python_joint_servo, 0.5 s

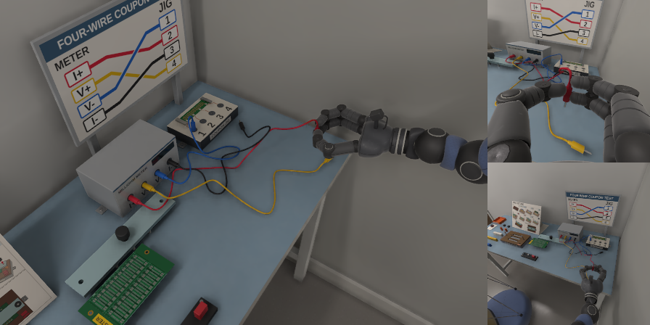R joints 25 92 -77 98 39 22 167, 668 -668 124, 87 46 -17, 48 -88 7, 5, tips 0 -15 158, 15 12 160, -15 12 160. Torso joints 736. Base. Camera 230 -89 759, 53 -43 -73, -63 -78 0
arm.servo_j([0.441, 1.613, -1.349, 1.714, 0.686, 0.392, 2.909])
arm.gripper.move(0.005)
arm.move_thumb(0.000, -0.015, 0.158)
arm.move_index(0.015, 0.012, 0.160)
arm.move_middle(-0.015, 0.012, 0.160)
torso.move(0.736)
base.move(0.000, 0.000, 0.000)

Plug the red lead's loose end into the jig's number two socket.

arm.servo_j([0.527, 1.676, -1.374, 1.785, 0.633, 0.378, 2.921])
arm.gripper.move(0.000)
arm.move_thumb(0.000, -0.012, 0.156)
arm.move_index(0.015, 0.009, 0.158)
arm.move_middle(-0.015, 0.009, 0.158)
